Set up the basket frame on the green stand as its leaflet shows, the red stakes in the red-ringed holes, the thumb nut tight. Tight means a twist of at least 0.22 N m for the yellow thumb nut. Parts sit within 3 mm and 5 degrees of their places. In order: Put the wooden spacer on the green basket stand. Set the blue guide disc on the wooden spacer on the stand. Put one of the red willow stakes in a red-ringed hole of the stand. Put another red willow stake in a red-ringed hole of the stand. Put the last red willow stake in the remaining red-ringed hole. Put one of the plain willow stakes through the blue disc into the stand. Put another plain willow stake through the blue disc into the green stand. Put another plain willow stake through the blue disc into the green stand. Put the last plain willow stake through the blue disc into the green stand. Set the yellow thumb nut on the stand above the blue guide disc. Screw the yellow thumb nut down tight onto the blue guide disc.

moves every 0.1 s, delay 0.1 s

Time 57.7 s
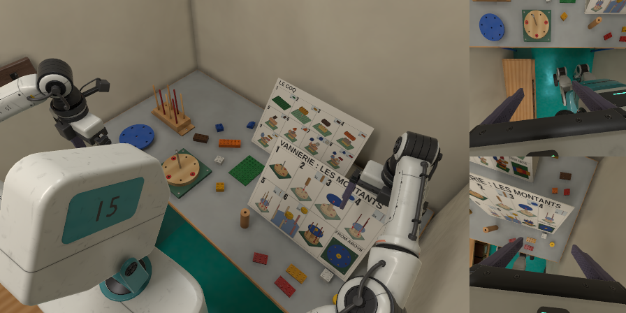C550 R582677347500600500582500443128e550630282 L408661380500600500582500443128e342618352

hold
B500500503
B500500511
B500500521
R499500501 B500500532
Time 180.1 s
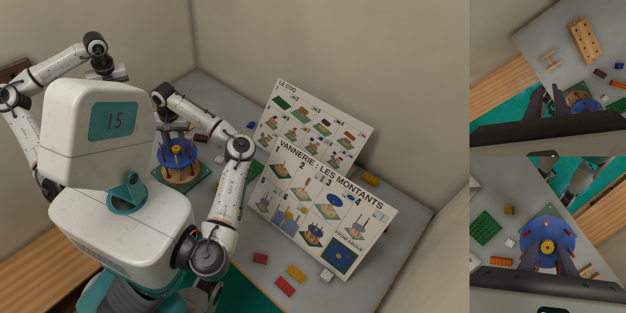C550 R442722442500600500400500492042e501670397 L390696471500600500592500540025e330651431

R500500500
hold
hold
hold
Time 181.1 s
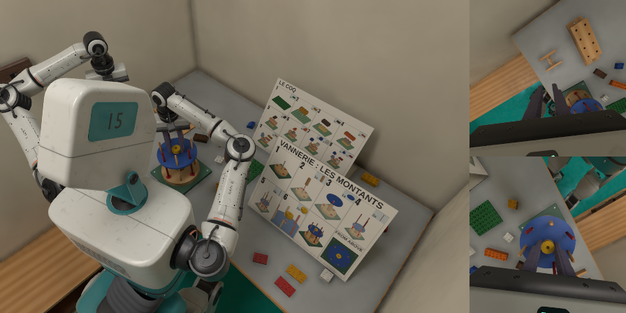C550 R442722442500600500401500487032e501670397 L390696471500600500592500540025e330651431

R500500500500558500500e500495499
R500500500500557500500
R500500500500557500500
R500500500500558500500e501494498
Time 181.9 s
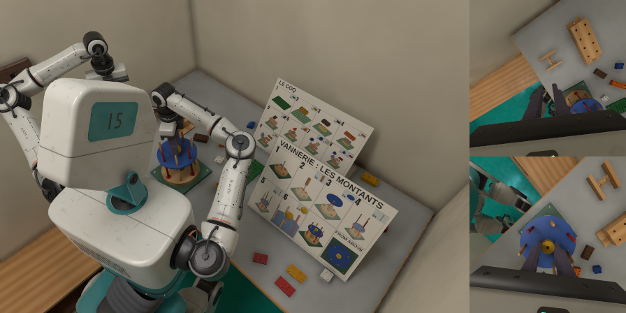C550 R442722442500600500515500599032e501666396 L390696471500600500592500540025e330651431

R500500500500557500500
R500500500500557500500e499492498
R500500500500558500500
R500500500500558500500
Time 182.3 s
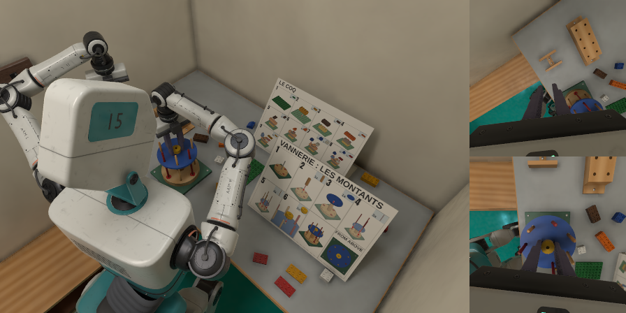C550 R442722442500600500579500561032e501663395 L390696471500600500592500540025e330651431

R500500500500558500500e498492498
R500500500500558500500
R500500500500557500500e497490497
R500500500500557500500
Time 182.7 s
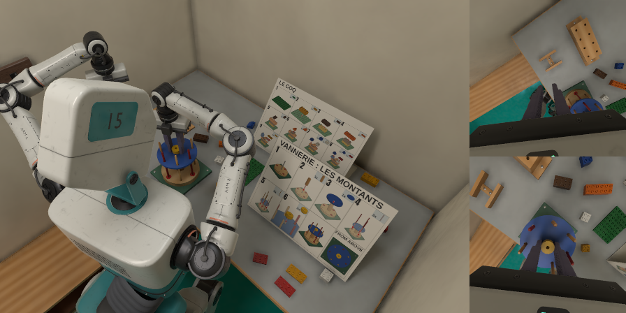C550 R442722442500600500595500468032e500660394 L390696471500600500592500540025e330651431

R500500500500558500500
R500500500500558500500e497490497
R500500500500558500500
R500500500500554500510e496489496
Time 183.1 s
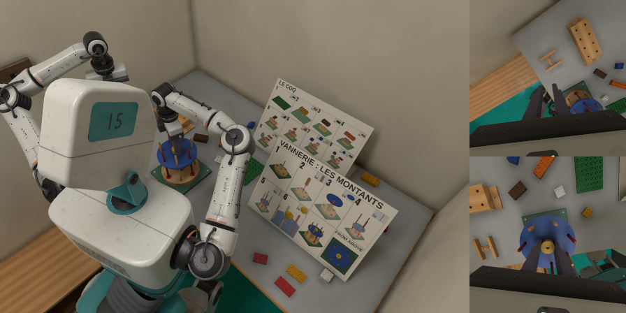C550 R442722442500600500536500407032e499655393 L390696471500600500592500540025e330651431

R500500500500533500500
R500500500500512500500
hold
hold
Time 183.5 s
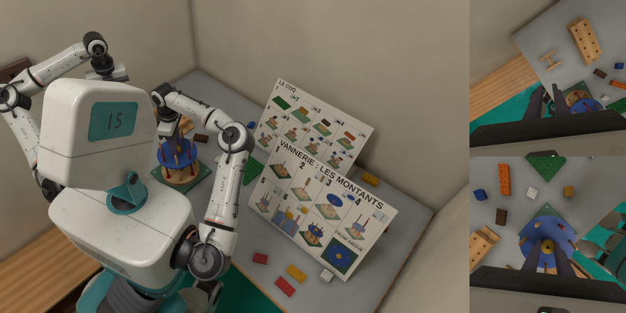C550 R442722442500600500485500401035e498652392 L390696471500600500592500540025e330651431

hold
R500500500500495500500
R500500500500475500500
R500500500500454500500
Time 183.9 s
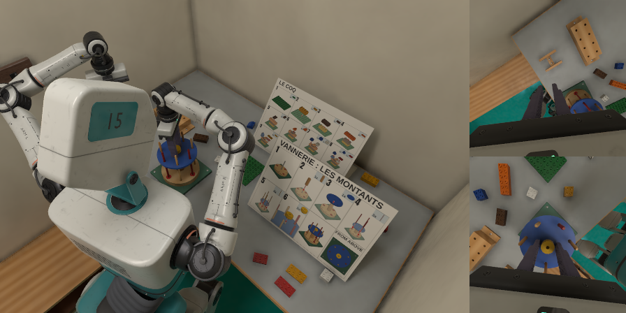C550 R442722442500600500488500401042e498653392 L390696471500600500592500540025e330651431

R500500500500445500500e502509504
R500500500500443500500
R500500500500442500500
R500501500500442500500e501508503
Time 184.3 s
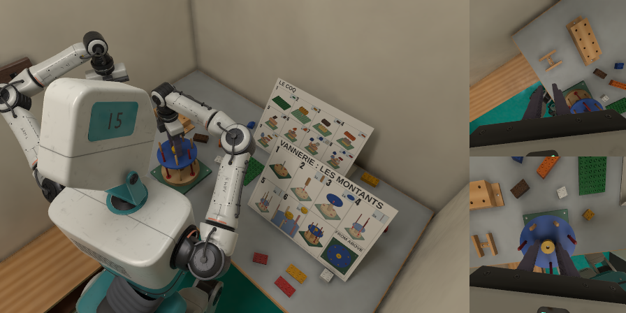C550 R442722442500600500560500420042e500657393 L390696471500600500592500540025e330651431

R500500500500442499500
R500499500500442499500
R500500500500443500500e501508503
R500501500500443500500 L500500500
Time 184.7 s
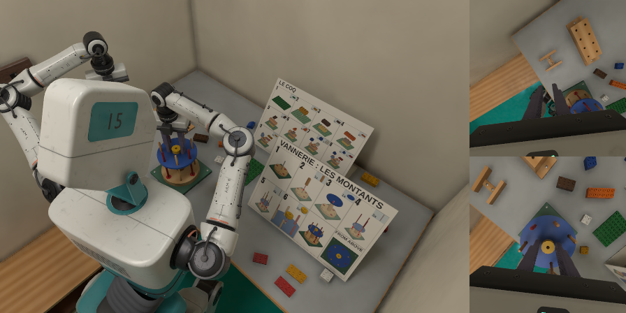C550 R442722442500600500600500495042e500661395 L390696471500600500592500540025e330651431

R500500500500442500500
R500500500500442500500e500506502
R500500500500443499500
R500500500500443499500
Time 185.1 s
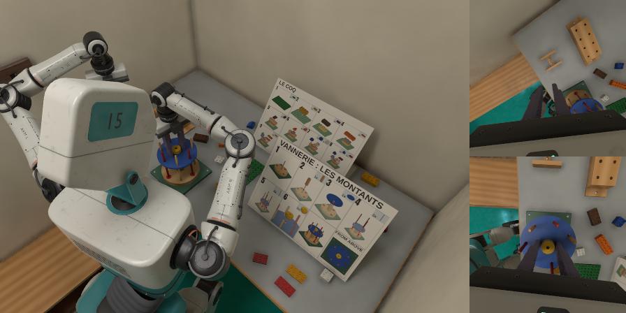C550 R442722442500600500568500573042e501664396 L390696471500600500592500540025e330651431

R500501500500442500500e501505501
R500500500500442500500
R500500500500443500500
R500500500500443500500e501505501
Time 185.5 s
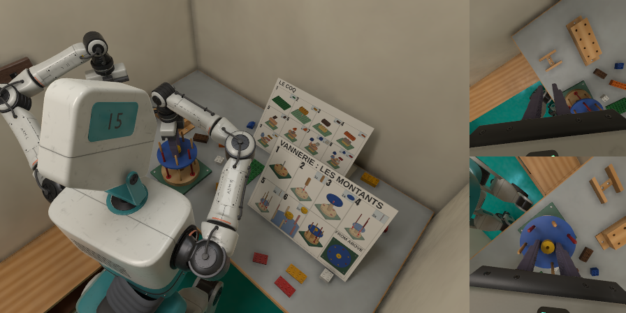C550 R442722442500600500488500599042e501667396 L390696471500600500592500540025e330651431

R500500501500442500500
R500500500500442500500
R500501500500443500500e500504501
R500500500500443501500
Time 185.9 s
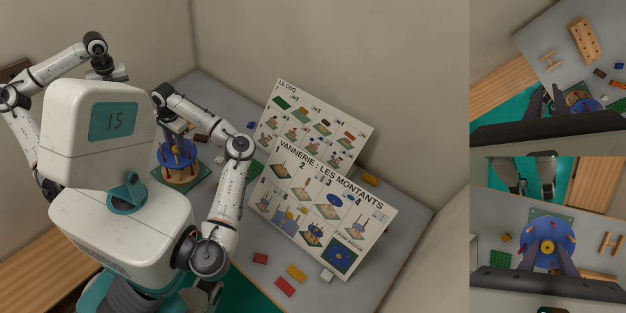C550 R442722442500600500416500554042e501670397 L390696471500600500592500540025e330651431

R500499500500442501500
R500500500500446500483e500502500
R500500500500467500500
R500500500500488500500
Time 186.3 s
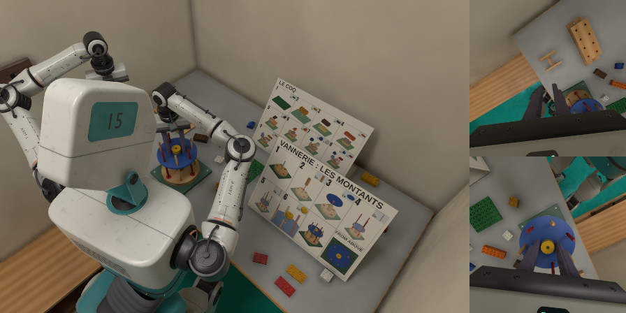C550 R442722442500600500404499473042e501671398 L390696471500600500592500540025e330651431

hold
hold
hold
hold
R500500500500500500504
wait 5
R500500500500525500500
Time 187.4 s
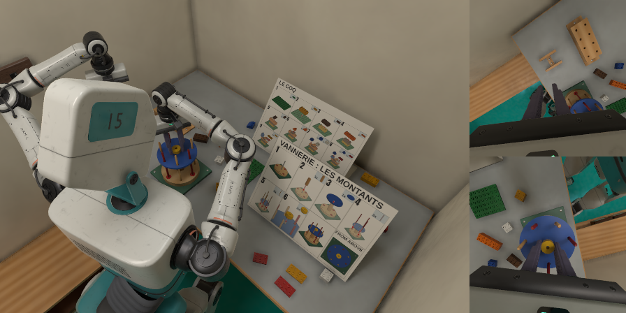C550 R442722442500600500407499463032e501671397 L390696471500600500592500540025e330651431

R500500500500549500500
R500500500500557500500e501495499
R500500500500557500500
R500500500500558500500
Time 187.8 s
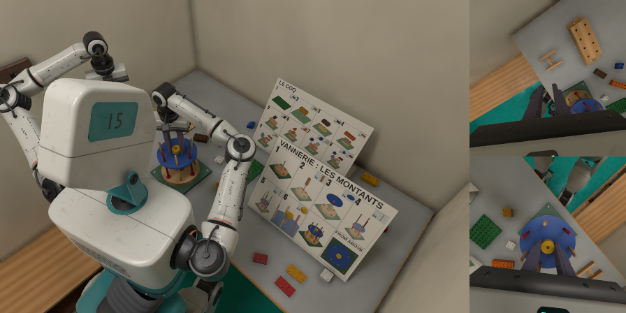C550 R442722442499600500402499520032e501670397 L390696471500600500592500540025e330651431

R500500500500558500500e500494499
R500500500500557500500
R500500500500557500500
R500500500500558500500e500493498
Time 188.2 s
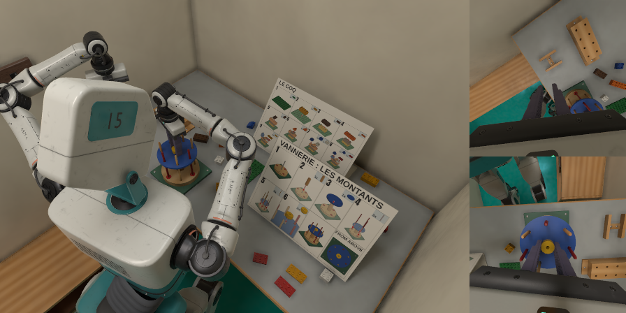C550 R442722442499600500452499588032e501668397 L390696471500600500592500540025e330651431

R500500500500558500500
R500500500500558500500
R500500500500558500500e498493499
R500500500500558500500
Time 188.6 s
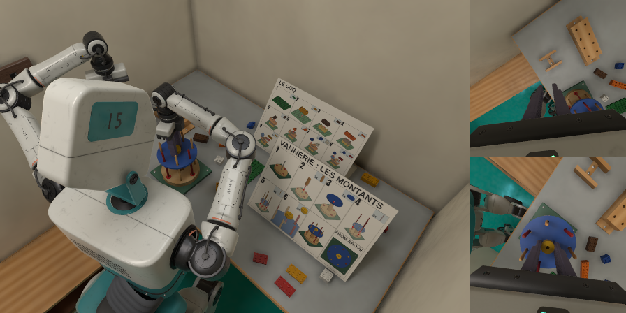C550 R442722442500600501536499593032e501666396 L390696471500600500592500540025e330651431

R500500500500557500500
R500500500500557500500e498492498
R500500500500558500500
R500500500500558500500e498491497
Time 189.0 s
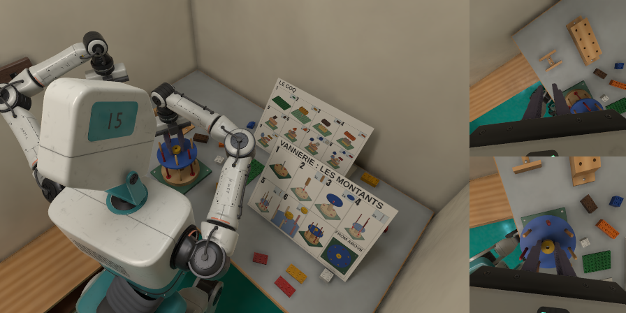C550 R442722442500600501595499533032e501663395 L390696471500600500592500540025e330651431

R500500500500558500500
R500500500500558500500
R500500500500558500500e498490497
R500500500500557500500
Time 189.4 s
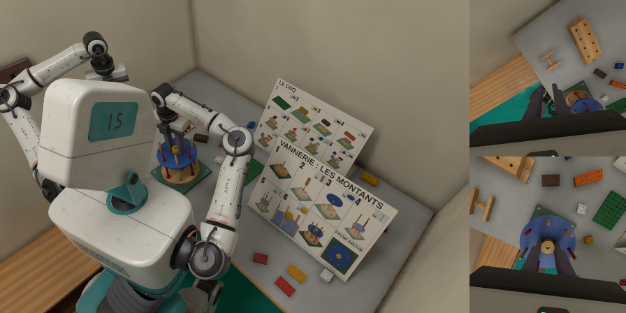C550 R442722442501600500585500448032e500659394 L390696471500600500592500540025e330651431

R500500500500557500500
R500500500500558500500e497490496
R500500500500554500510
R500500500500533500500
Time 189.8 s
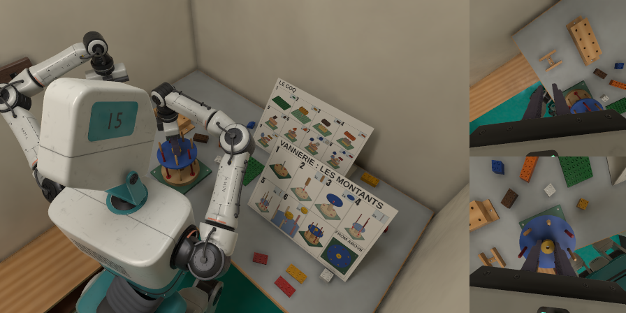C550 R442722442500600500526500403032e499655393 L390696471500600500592500540025e330651431

R500500500500512500500
hold
R500500500500496500500
R500500500500475500500e502502500
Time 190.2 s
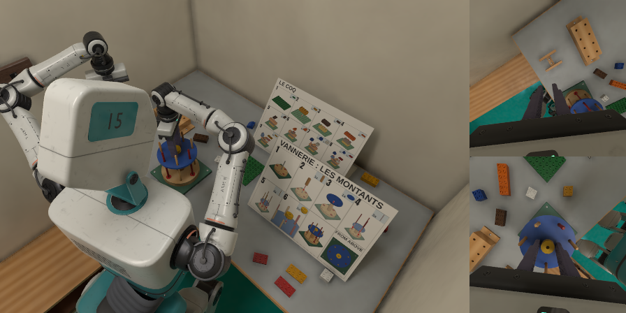C550 R442722442500600499485499401042e498654392 L390696471500600500592500540025e330651431

R500500500500454500500
R500500500500444500500
R500500500500442500500e503509503
R500501500500442500500
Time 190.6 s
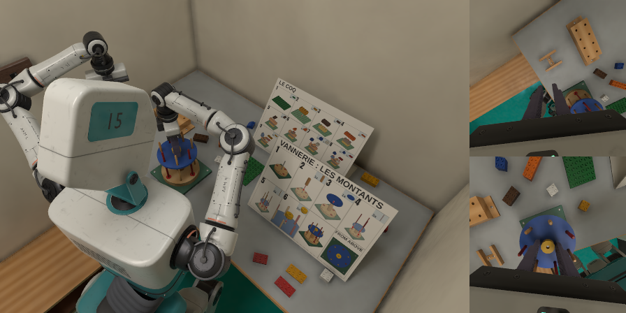C550 R442722442500600500541500409042e499657393 L390696471500600500592500540025e330651431

R500500500500443500500
R500500500500443500500e501508503
R500500500500442500500
R500500500500442500500
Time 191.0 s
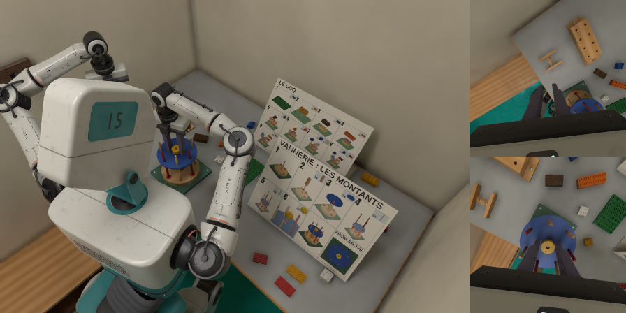C550 R442722442500600500596500473042e500660395 L390696471500600500592500540025e330651431

R500500500500443500500e500506502
R500501500500443499500
R500500500500442499500
R500500500500442500500e500505502
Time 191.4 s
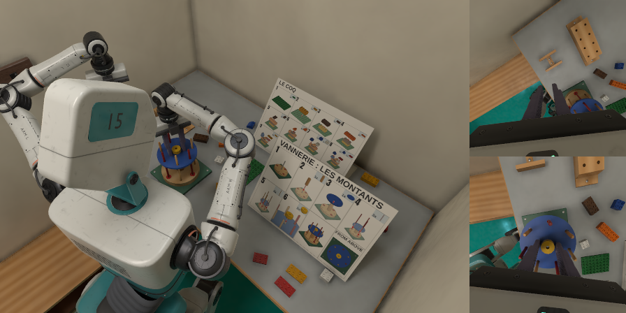C550 R442722442500600500583500556042e501664396 L390696471500600500592500540025e330651431

R500500500500442500500
R500500500500443500500
R500500500500443500500e501505501
R500500500500442500500
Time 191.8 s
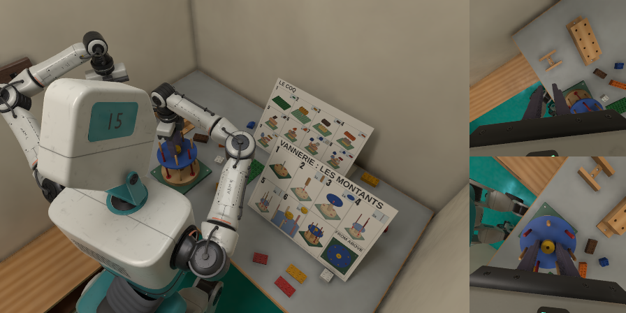C550 R442722442500600500510500600042e501667396 L390696471500600500592500540025e330651431

R500500501500442500500
R500500500500443500500e500504501
R500501500500443500500
R500500500501442500500
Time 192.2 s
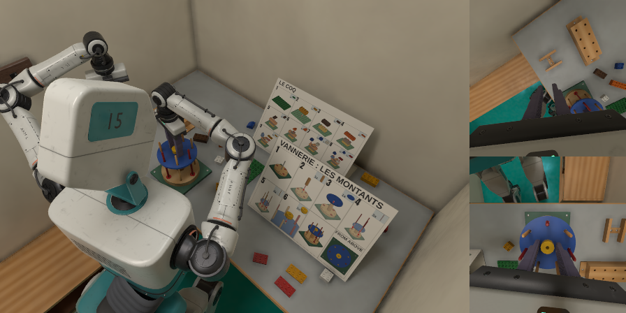C550 R442722442500600500430500571042e501669397 L390696471500600500592500540025e330651431

R500500500500442500500e501503500
R500500500500443500500
R500500500500447500483
R500500500500466500500
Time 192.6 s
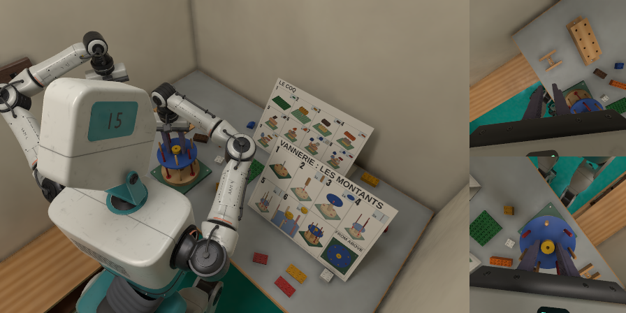C550 R442722442500600500400500492042e501671397 L390696471500600500592500540025e330651431

hold
hold
R500500500500500500500
hold
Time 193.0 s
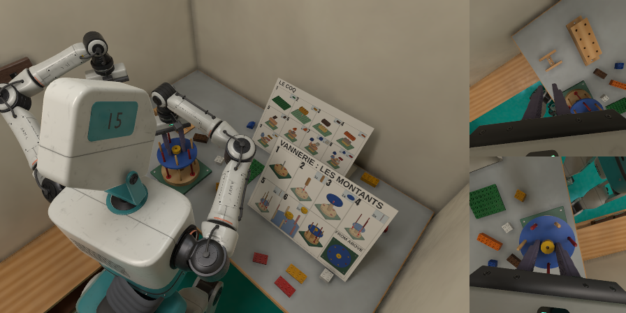C550 R442722442500600500407500463042e501672398 L390696471500600500592500540025e330651431

hold
hold
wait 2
R500500500500522500504e502496498
R500500500500543500500
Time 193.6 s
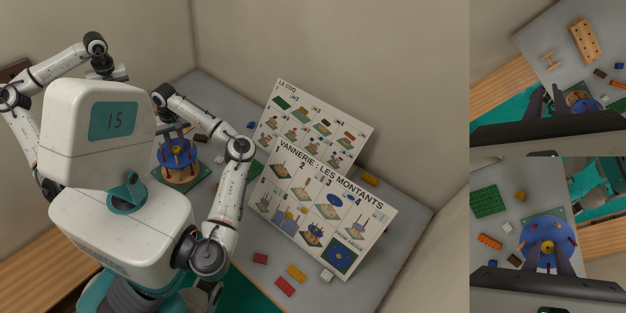C550 R442722442500600500407500463032e501672398 L390696471500600500592500540025e330651431

R500500500500551500500
R500500500500551500500
R500500500500551500500e500495499
R500500500500551500500
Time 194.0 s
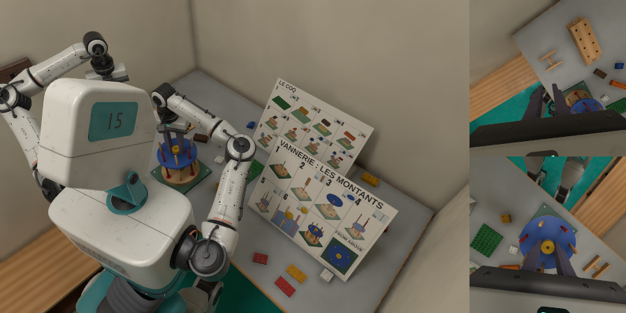C550 R442722442500600500405500532032e501670397 L390696471500600500592500540025e330651431

R500500500500551500500
R500500500500551500500e500495499
R500500500500552500500
R500500500500552500500
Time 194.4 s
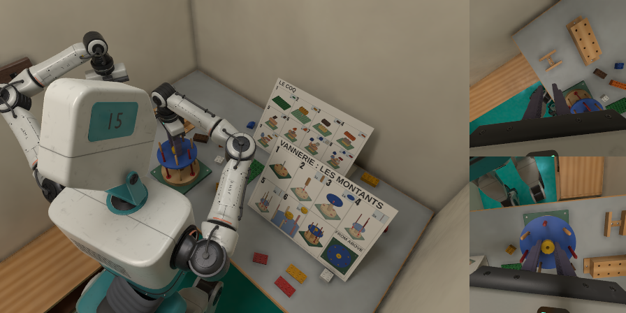C550 R442722442500600500455500589032e501668397 L390696471500600500592500540025e330651431

R500500500500551500500e500493498
R500500500500551500500
R500500500500551500500
R500500500500551500500
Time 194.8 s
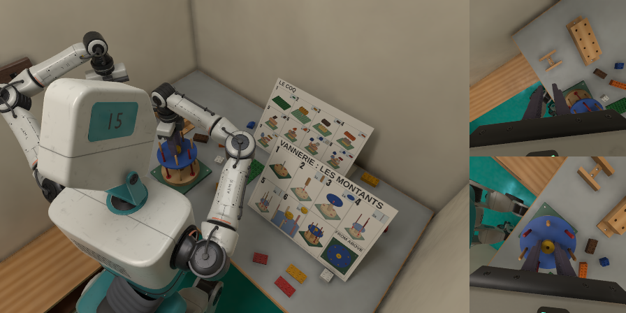C550 R442722442500600500521500598032e501666396 L390696471500600500592500540025e330651431

R500500500500551500500e499492498
R500500500500552500500
R500500500500552500500
R500500500500551500500
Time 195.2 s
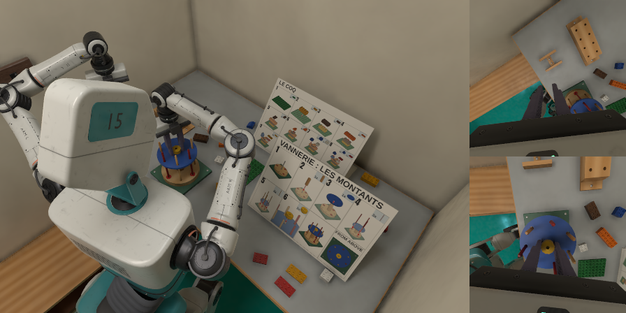C550 R442722442500600500588500547032e501663395 L390696471500600500592500540025e330651431

R500500500500551500500e498491498
R500501500500551500500
R500501500500551500500
R500501500500550500500e497492498
